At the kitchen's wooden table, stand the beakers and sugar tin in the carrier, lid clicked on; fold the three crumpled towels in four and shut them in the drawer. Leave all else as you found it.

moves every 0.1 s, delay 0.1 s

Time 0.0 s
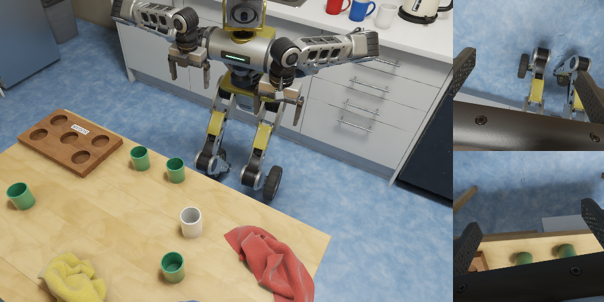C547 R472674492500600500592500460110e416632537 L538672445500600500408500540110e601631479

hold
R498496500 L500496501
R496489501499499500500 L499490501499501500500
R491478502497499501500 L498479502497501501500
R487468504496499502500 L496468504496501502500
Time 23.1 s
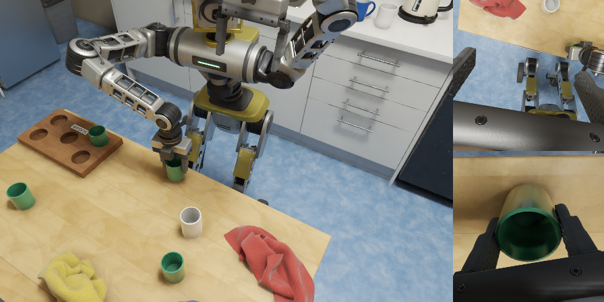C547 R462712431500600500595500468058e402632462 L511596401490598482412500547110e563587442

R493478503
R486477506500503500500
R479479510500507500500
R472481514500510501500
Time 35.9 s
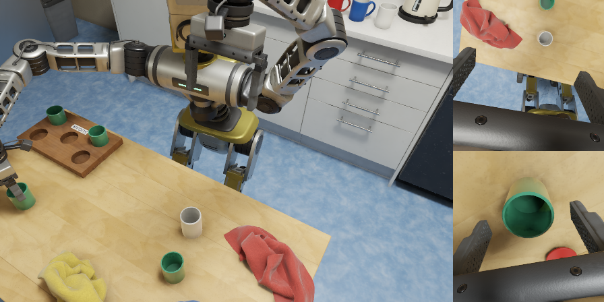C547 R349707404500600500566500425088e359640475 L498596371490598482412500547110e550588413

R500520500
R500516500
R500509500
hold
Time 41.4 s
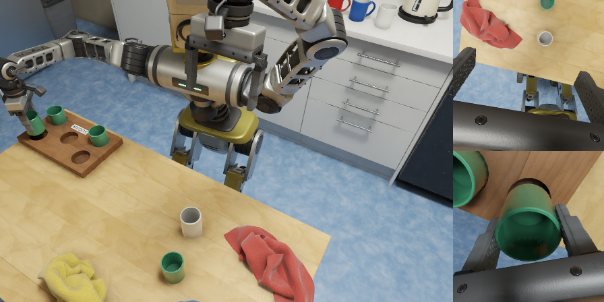C547 R335704473500600500515500401057e370663534 L498596371490598482412500547110e550588413

R500504500
R500504500
R500504500
R500504500
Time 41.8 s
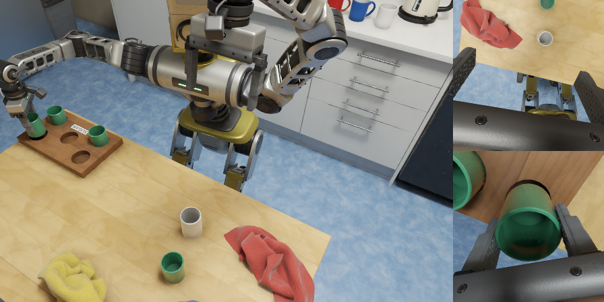C547 R335706472500600500515500401057e370663534 L498596371490598482412500547110e550588413

R500504500
R500504500
R500504500
R500504500
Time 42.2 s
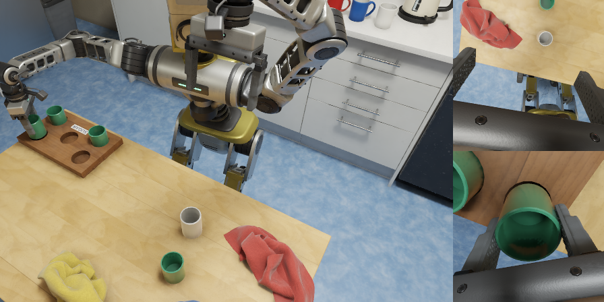C547 R335708472500600500515500401057e370663535 L498596371490598482412500547110e550588413

R500504500
R500504500
R500503500
R500503500
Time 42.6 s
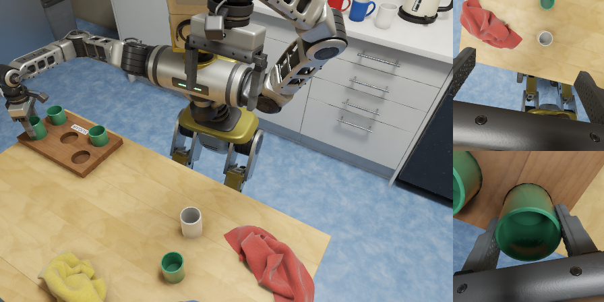C547 R335710472500600500515500401057e371663535 L498596371490598482412500547110e550588413

R500504500
R500504500
R500504500
R500504500e501505500
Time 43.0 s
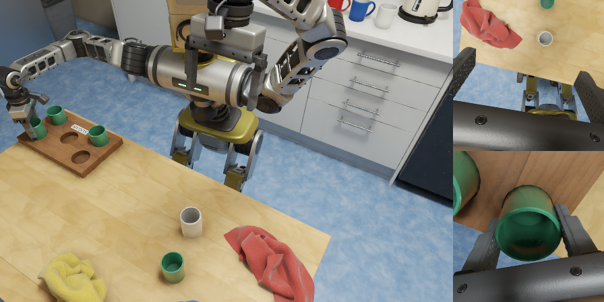C547 R335711472500600500515500401057e371663535 L498596371490598482412500548110e550588413

R500504500e501503501
R500504500e500501500
R500504500
R500505500
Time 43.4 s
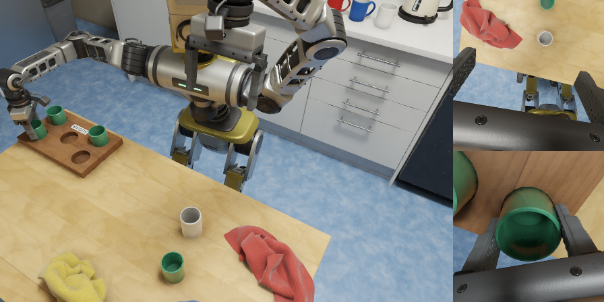C547 R335713472500600500515500401057e371664535 L498596371490598482412500548110e550588413

R500500500
hold
hold
hold
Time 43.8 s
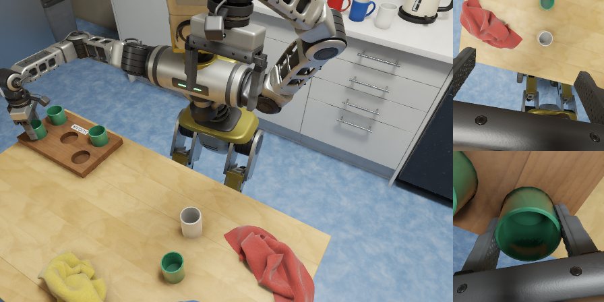C547 R335713472500600500515500401057e371664535 L498596371490598482412500547110e550588413

hold
hold
R500500501500500500522
hold
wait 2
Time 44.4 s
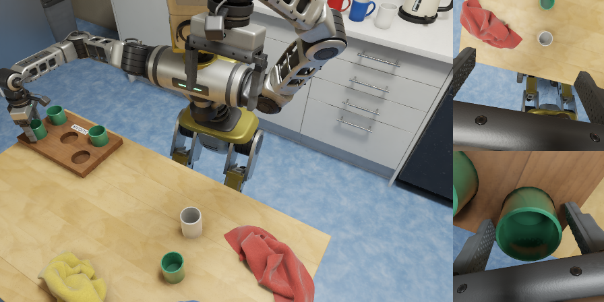C547 R335713473500600500515500401079e371664535 L498596371490598482412500548110e550588413

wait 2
R501497499
R501492499
R500487500
R500484500
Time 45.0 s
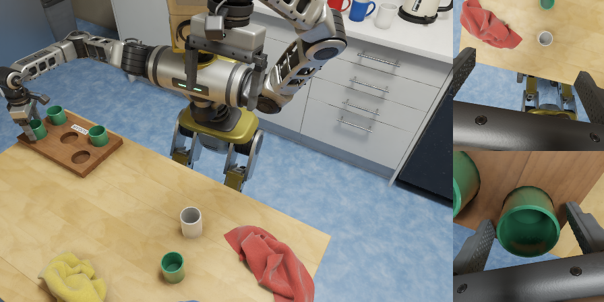C547 R335710473500600500515500401079e371663535 L498596371490598482412500547110e550588413

R501479498
R502474495500500500514
R506472491500498501500
R510472486500495502500
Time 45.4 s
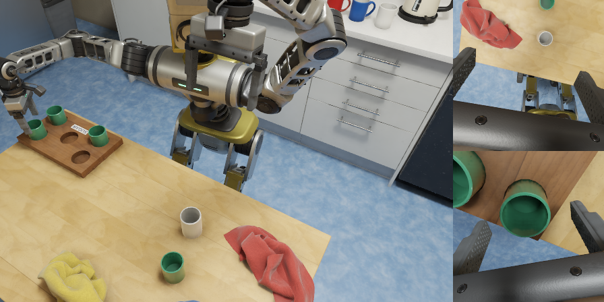C547 R336701471500600500515500401094e370662534 L498596371490598482412500547110e550588413

R516474479500491502500
R522479473499489502500
R528486468499487502500
R531491465498486502500
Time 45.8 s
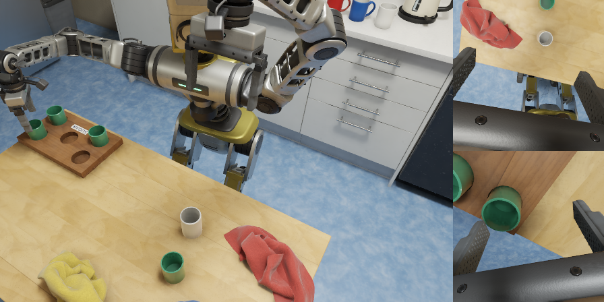C547 R346690459496600499532500405093e365656527 L498596371490598482412500547110e550588413

R534495464498487501500
R536497464498487501500
R536499464499486501500
R536499464498486501500
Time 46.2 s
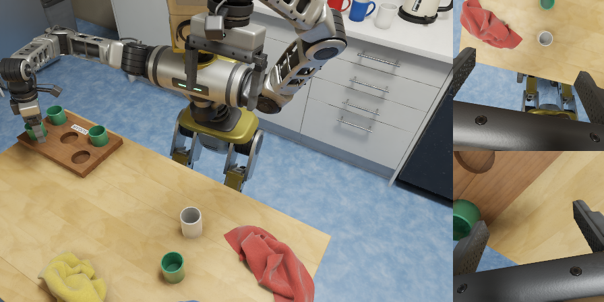C547 R361688443494600496551499414093e360649516 L498596371490598482412500547110e550588413

R536498464498487501500e494477465
R536498464498487502500e496474462
R535497463498486502500e498477460
R536499463498486501500e501479458
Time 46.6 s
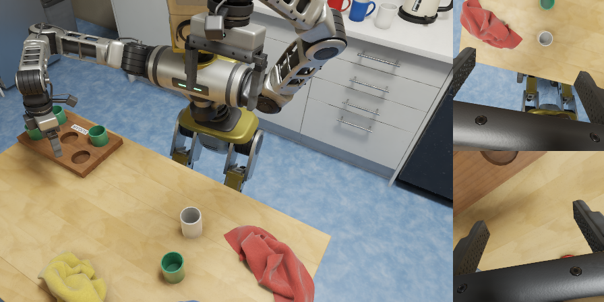C547 R374688429492599492565499424093e358641504 L498596371490598482412500547110e550588413

R536499463498486501500e504480457
R536498464498486501500e508482455
R536498464498487501500e511483456
R536498463498487501500e514487455
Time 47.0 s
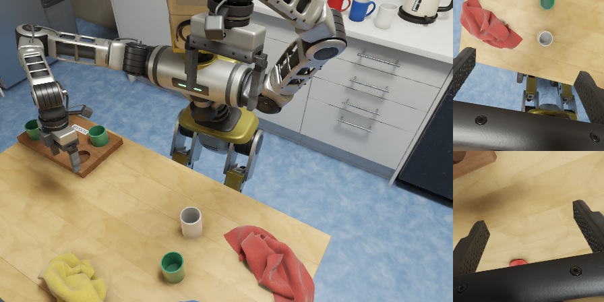C547 R390687412492599489580500440093e359632484 L498596371490598482412500547110e550588413

R537498464498486501500e516490456
R537499465498486501500e519492458
R538500466498487501500e521493460
R539501468498488501500
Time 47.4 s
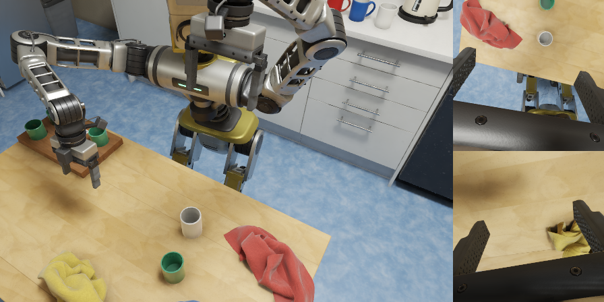C547 R408687394493599485591500459093e368627460 L498596371490598482412500548110e550588413

R541502469498489500500
R542504471498489500500
R542504471498489500500
R542504472498490500500
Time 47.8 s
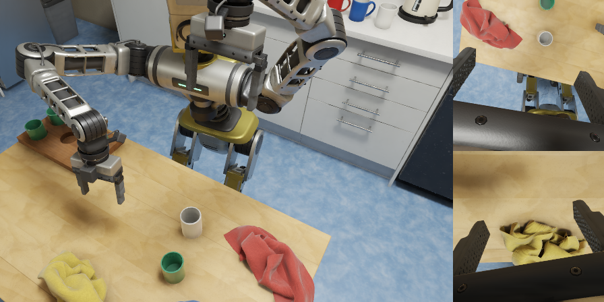C547 R426688381495598482597500475093e380627443 L498596371490598482412500547110e550588413

R543504472498490500500e533502471
R543504472498489500500e535503473
R542504473498489500500e536506475
R540504474498490500500e536507478
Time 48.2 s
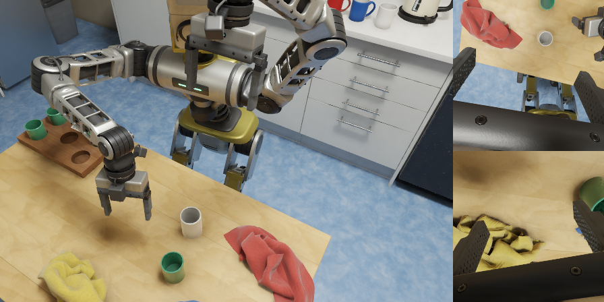C547 R442690370498598479599500489093e391628433 L498596371490598482412500547110e550588413

R537504475498491500500
R534503477498491500500
R530502481498492500500
R525503484499494500500
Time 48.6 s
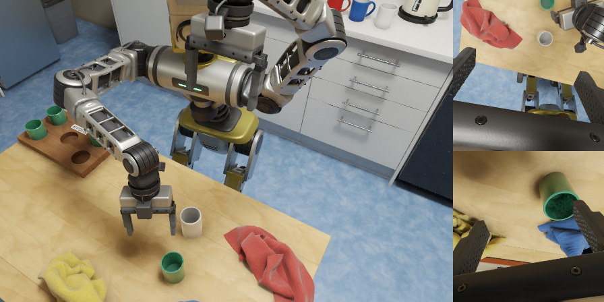C547 R458691359501597477600500503093e407632424 L498596371490598482412500547110e550588413

R520502486499495500500
R516501489499496500500
R511501493
R507501495499499500500
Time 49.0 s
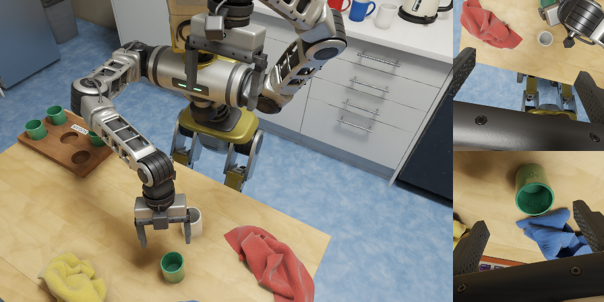C547 R466692353502597477599500510093e417635421 L498596371490598482412500547110e550588413

R504500497
hold
hold
R500500500
R500501499
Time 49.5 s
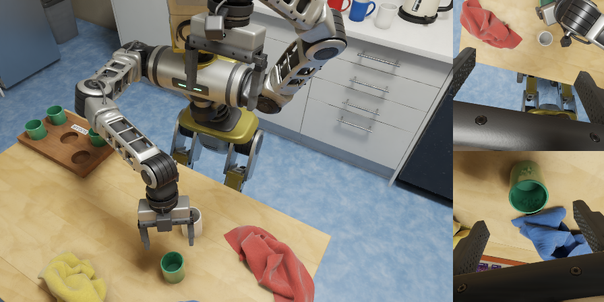C547 R468692352502597476599501511093e420635420 L498596371490598482412500548110e550588413

R500507497502499500500
R500514495504498500500
R501519493506498500500
R501521493507498501500
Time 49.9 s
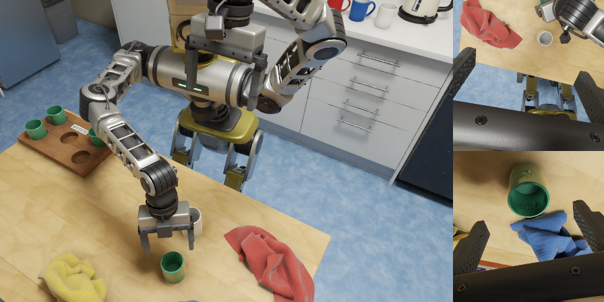C547 R468696351503598480599500513093e422638419 L498596371490598482412500547110e550588413

R501524494506498501500
R501526495504498501500
R500526497
R500524499500500500500
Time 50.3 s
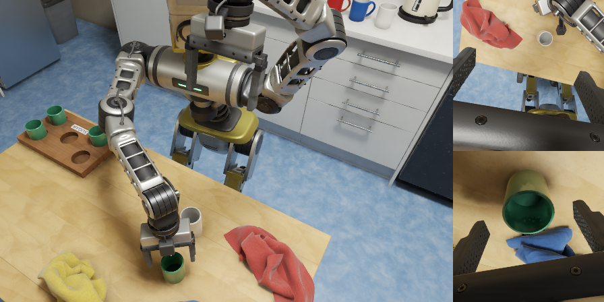C547 R468707348502599488599500516093e432646418 L498596371490598482412500547110e550588413

R500521499
R500517499
R500510500
R500503500
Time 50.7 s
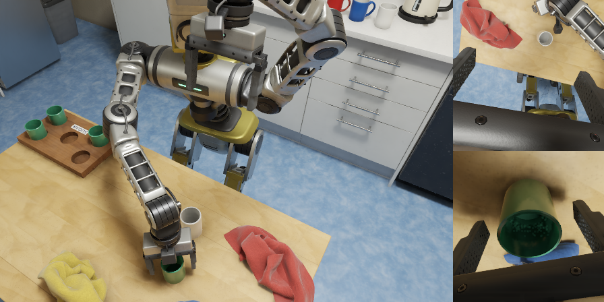C547 R468715348502599488599500515093e433652418 L498596371490598482412500547110e550588413

hold
hold
R500500500500500500495
hold
R500500500500500500495
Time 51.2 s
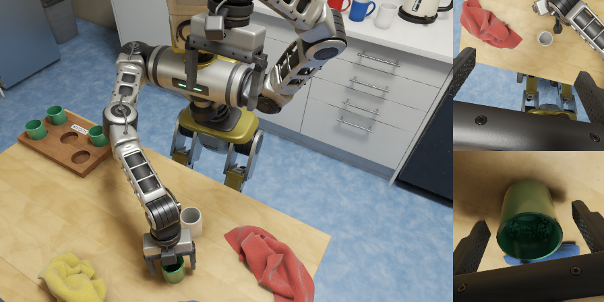C547 R468716348502599488599500515088e433652418 L498596371490598482412500548110e550588413

hold
R500500500500500500495
hold
R500500500500500500495
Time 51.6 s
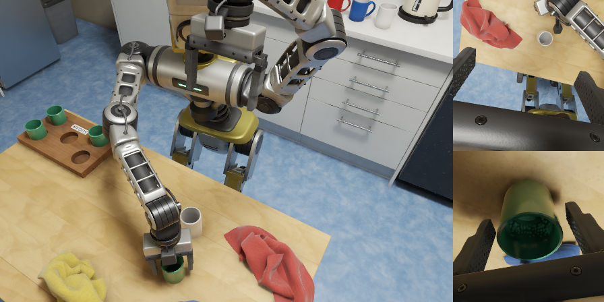C547 R468716348502599488599500515078e433652418 L498596371490598482412500547110e550588413

hold
R500500500500500500495
hold
R500500500500500500495
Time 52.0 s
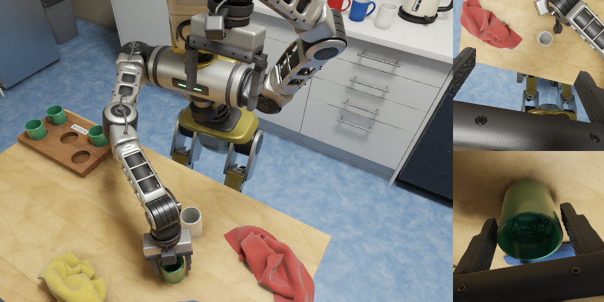C547 R468716348502599488599500515068e433652418 L498596371490598482412500547110e550588413

hold
R500500500500500500495
hold
R500500500500500500495
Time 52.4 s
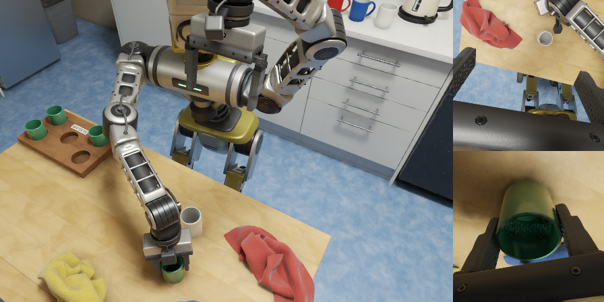C547 R468716348502599488599500515059e433652418 L498596371490598482412500547110e550588413

hold
R500500500500500500495
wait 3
R500495500
R500490500
R499485501
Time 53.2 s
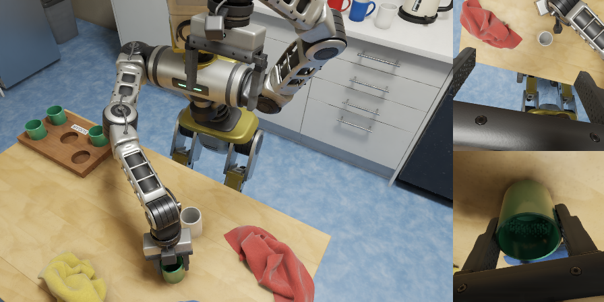C547 R468714348502599488599500515058e433651418 L498596371490598482412500548110e550588413

R498483503
R493481507500501500500
R488482512500503500500
R481484519500506500500
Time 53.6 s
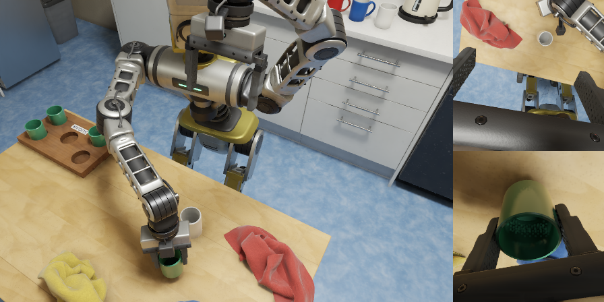C547 R467708350502599488599500515058e428647418 L498596371490598482412500548110e550588413

R475488526501509500500
R470490531501510500500
R468492534501510500500e454482516
R467493535501510500500e457482519
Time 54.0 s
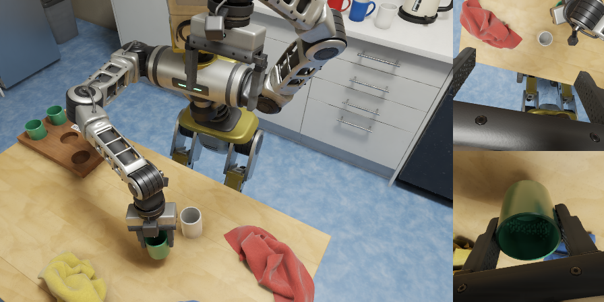C547 R457702360500599487600500503058e410639422 L498596371490598482412500548110e550588413

R467494535501510500500
R467494534501511500500
R466494534501511500500
R466495535501510500500
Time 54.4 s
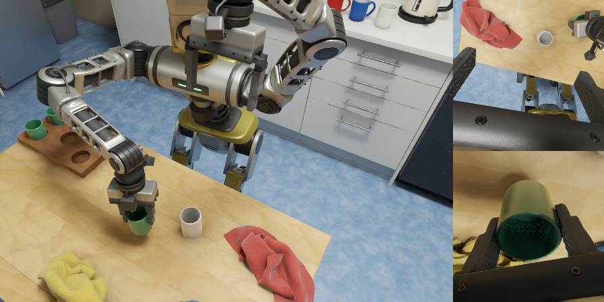C547 R443699376499599487599500487058e392633431 L498596371490598482412500548110e550588413

R466496535501511500500
R466498535501511500500
R466500535500512500500e471496534
R466501535500512500500e473495537
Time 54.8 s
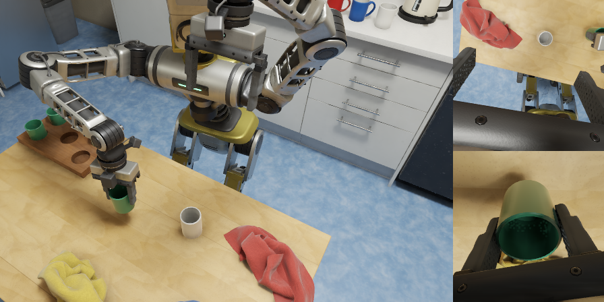C547 R427698393497599488595499470058e374630449 L498596371490598482412500548110e550588413

R466502535501512500500
R466502535501512501500
R466502534501512501500
R467502535501512500500
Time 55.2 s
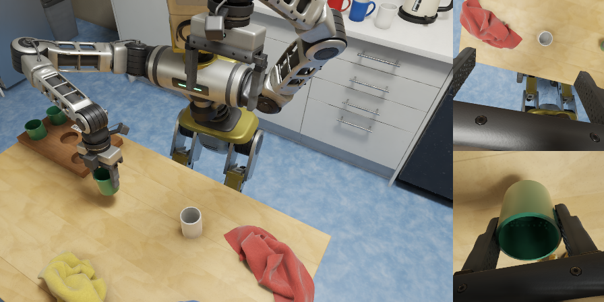C547 R412698409494599489588500453058e363631467 L498596371490598482412500548110e550588413

R467502535500512500500
R467502534500512500500
R467502535501511500500
R468503534501511501500
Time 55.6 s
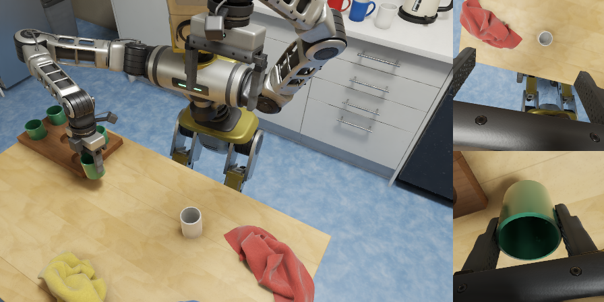C547 R398699424493599490578499438058e357638489 L498596371490598482412500548110e550588413

R470504532500511501500
R473507528500508500500
R477509525501505500500
R482509520501503500500
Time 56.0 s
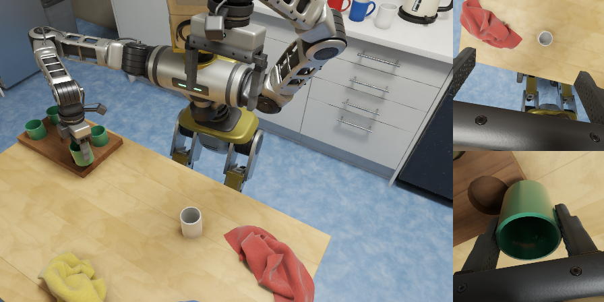C547 R386702438492599491569499428058e358647509 L498596371490598482412500548110e550588413

R486507515500502500500
R490506512500502501500
R493504508
R496502504
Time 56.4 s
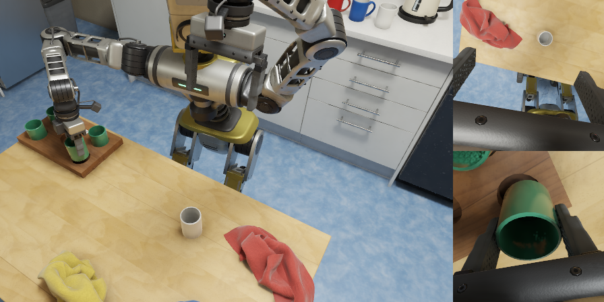C547 R380705445491599491566500425058e360651517 L498596371490598482412500548110e550588413

hold
hold
hold
R500501500
R501502500
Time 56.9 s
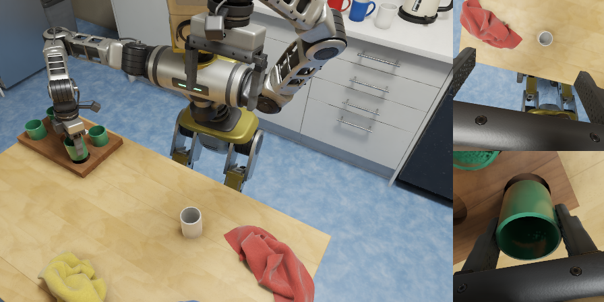C547 R380705445491599492566500425058e361652518 L498596371490598482412500547110e550588413

R501503500
R501504500
R500504500
R500504500
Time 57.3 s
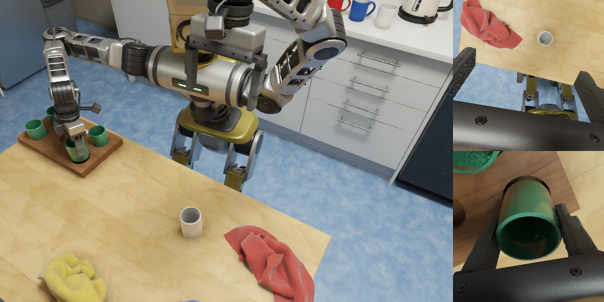C547 R380707445491599492566500425058e361652518 L498596371490598482412500548110e550588413

R500504500
R500504500
R500504500
R500504500
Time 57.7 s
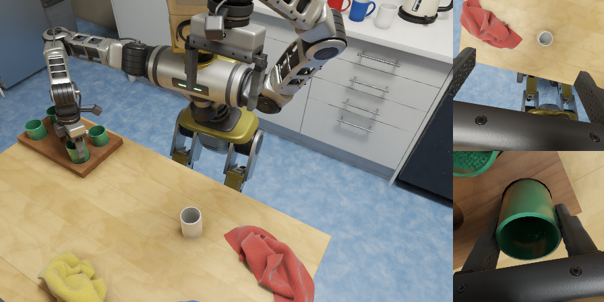C547 R380709445491599492566500425058e360652518 L498596371490598482412500548110e550588413

R500504500
R500504500
R500504500
R500504500
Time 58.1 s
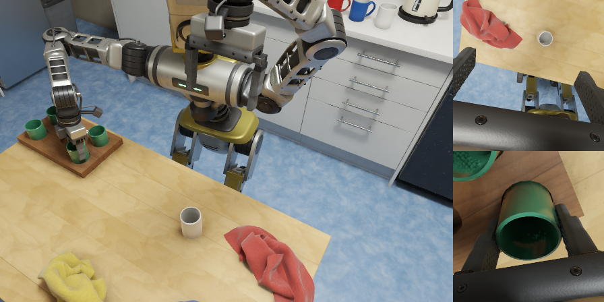C547 R380711445491599492566500425058e360652518 L498596371490598482412500548110e550588413

R500504500
R500504500
R500504500
R501504500
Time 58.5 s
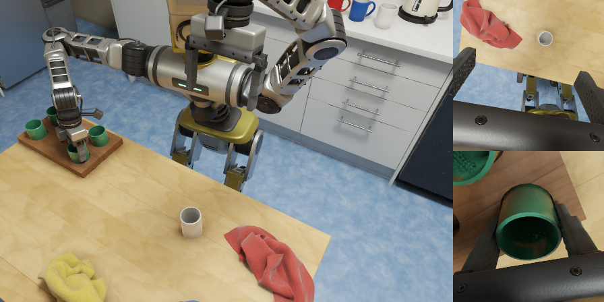C547 R380713445491599492566500425058e360652517 L498596371490598482412500547110e550588413

R501503500
R500500500
hold
hold
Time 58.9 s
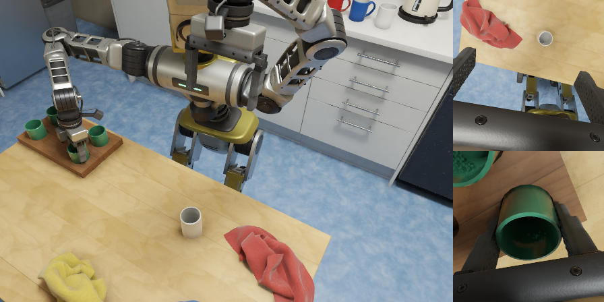C547 R380713445491599492566500425058e360652517 L498596371490598482412500547110e550588413

hold
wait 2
R500500500500500500522
hold
hold
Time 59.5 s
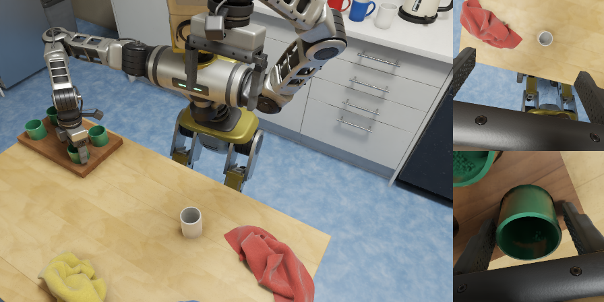C547 R380713445491599492566500425080e360652517 L498596371490598482412500547110e550588413

hold
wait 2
R501496500
R501492500
R500487500
